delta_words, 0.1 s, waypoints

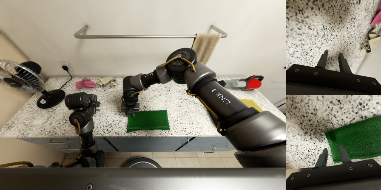R -88 604 324, -11 99 0, 99 11 1, 36. L -301 542 352, 0 90 43, -1 -43 90, 34. Base. Head 0 50. Camera 920, 0 77 64, 100 0 0

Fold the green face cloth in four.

R away 1 cw 1 L down 1 away 1 tipright 1 B500500500 E500500
